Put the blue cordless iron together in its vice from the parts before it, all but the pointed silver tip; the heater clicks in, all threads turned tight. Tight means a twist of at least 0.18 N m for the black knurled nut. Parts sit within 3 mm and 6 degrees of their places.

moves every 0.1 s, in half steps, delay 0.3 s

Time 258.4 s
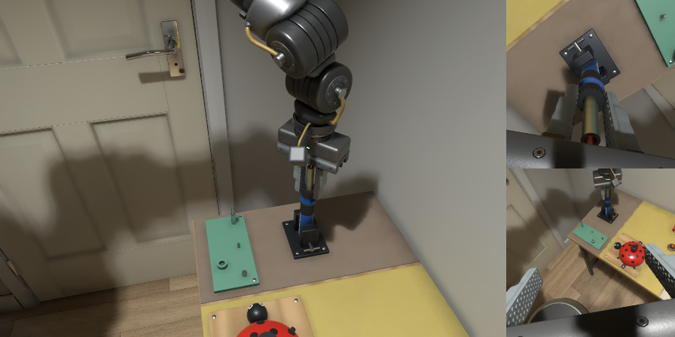C539 R437524286544564562584493447110e403494183 L521617369500600500420500560027e471516392

hold
L500500500500502500500
L500496500
L500480500
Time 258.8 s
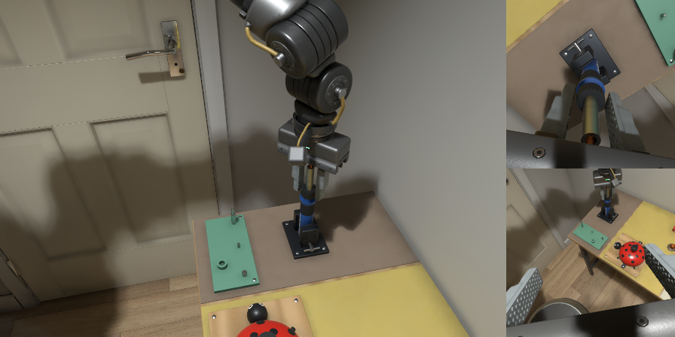C539 R437524286544564562584493447110e403494183 L521617369500600500420500561041e471516392

L498460499
L498438499
L497424501
L500410500
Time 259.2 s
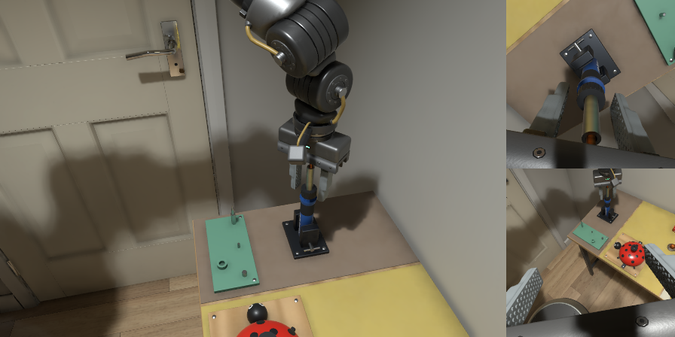C539 R437524286544564562584494447110e403494183 L521616369500600500421500561046e471515392

L496402500500500500505
L475408501500494500500
L450424503500486500507
L428450503500478500500
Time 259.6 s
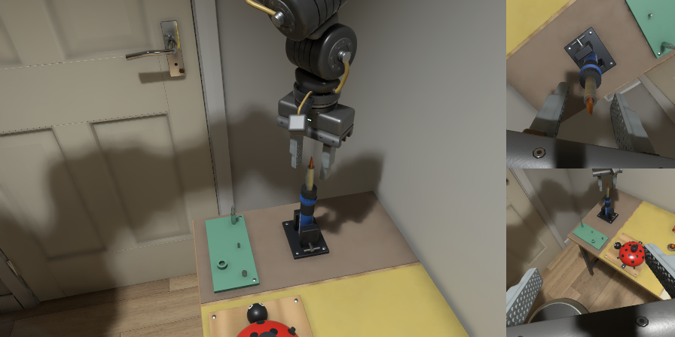C539 R437524286544564562584493447110e403494183 L521601369500600500421500561046e470505394

L416472504499476502503
L427488505499480502500
L445494503501484503500
L471498500
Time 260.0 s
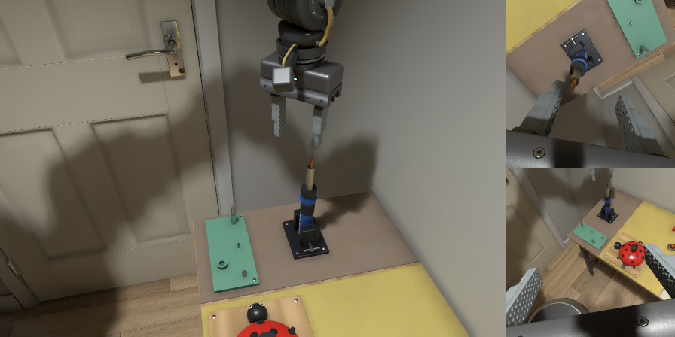C539 R437524286544564563584494447110e403494183 L513586369501600500416501554056e465495403

hold
L499500497500500500500
hold
hold
